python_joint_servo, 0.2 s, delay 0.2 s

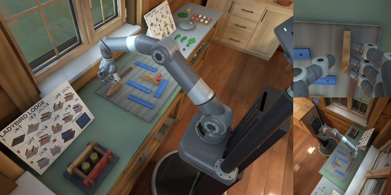R joints 5 49 0 66 -21 77 -26, 747 -62 135, 0 0 -100, 100 -1 0, 26, tips 0 -26 176, 30 24 178, 0 24 178, -30 24 178. Torso joints 729. Base. Camera 104 614 1025, 31 -58 -75, -85 -52 4
arm.servo_j([0.088, 0.847, -0.003, 1.159, -0.371, 1.339, -0.461])
arm.gripper.move(0.026)
arm.move_thumb(0.000, -0.026, 0.176)
arm.move_index(0.030, 0.024, 0.178)
arm.move_middle(0.000, 0.024, 0.178)
arm.move_ring(-0.030, 0.024, 0.178)
torso.move(0.729)
base.move(0.000, 0.000, 0.000)

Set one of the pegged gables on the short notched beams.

arm.servo_j([0.130, 0.926, -0.010, 1.067, -0.378, 1.353, -0.511])
arm.move_middle(0.000, 0.023, 0.178)
arm.move_ring(-0.030, 0.023, 0.178)
